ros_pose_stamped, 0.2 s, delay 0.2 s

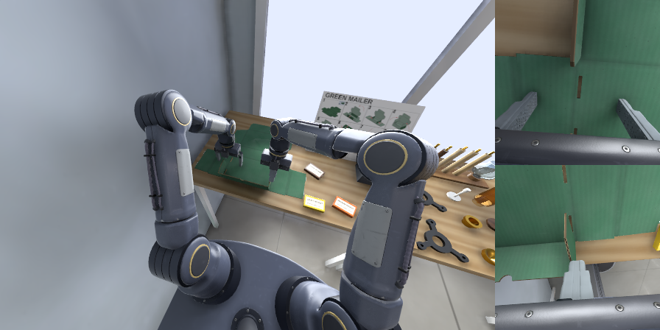R 432 50 872, -26 0 -97, 0 -100 0, 0. L 519 282 795, 1 0 -100, 0 -100 0, 109. Base. Camera 40 24 1447, 58 20 -79, 32 -95 0
right_pose: {position: {x: 0.4319, y: 0.0498, z: 0.8724}, orientation: {x: -0.992, y: -0.001, z: 0.130, w: 0.000}}
right_gripper: {position: 0.0000}
left_pose: {position: {x: 0.5185, y: 0.2821, z: 0.7946}, orientation: {x: 1.000, y: -0.001, z: 0.005, w: 0.000}}
left_gripper: {position: 0.1091}
base: {forward: 0.0000, left: 0.0000, turn_left: 0.000}

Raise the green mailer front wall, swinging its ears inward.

right_pose: {position: {x: 0.4615, y: 0.0500, z: 0.8612}, orientation: {x: -0.989, y: 0.000, z: 0.147, w: 0.000}}
right_gripper: {position: 0.0003}
left_pose: {position: {x: 0.5138, y: 0.2823, z: 0.7778}, orientation: {x: 0.994, y: -0.001, z: 0.106, w: 0.000}}
left_gripper: {position: 0.1100}
